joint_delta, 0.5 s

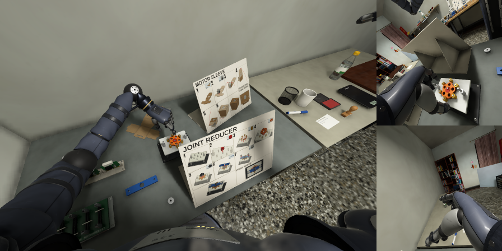R joints 47 86 -6 131 35 -93 119, 470 -467 585, 91 -5 -40, 8 -95 31, 96, tips 15 -12 123, 21 106 124, 4 106 125, -13 107 122, -28 104 102. L joints 47 20 -39 73 91 -98 -80, 507 74 133, -10 -19 -98, 46 86 -21, 45, tips 15 -6 125, 15 -88 125, 6 -43 74, -10 -41 65, -21 -39 60. Torso joints 671. Base. Camera 125 -5 654, 62 -4 -79, -6 -100 0

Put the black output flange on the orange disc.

L501499501498501499496522t500513499i506488500m498473544r500501501l500500500 B500500500
